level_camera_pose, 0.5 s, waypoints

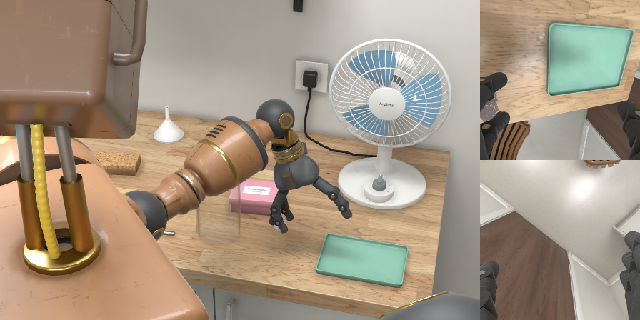R 326 711 507, 0 100 0, -48 0 88, 126, tips 0 -75 145, 23 74 147, 0 74 147, -23 74 147. L 140 988 1326, 35 93 -11, 89 -36 -28, 126, tips 0 71 145, 23 -62 147, 0 -92 138, -23 -62 145. Camera 1100, -1 54 84, 100 1 0
R581678377500600500452500588126t500500500i500500500m500500500r500500500 L535747581535593489589464472126t500500500i500500500m500500500r500500500

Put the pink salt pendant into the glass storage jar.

L524719587543589484584454471126i500493498m500510506r500493498
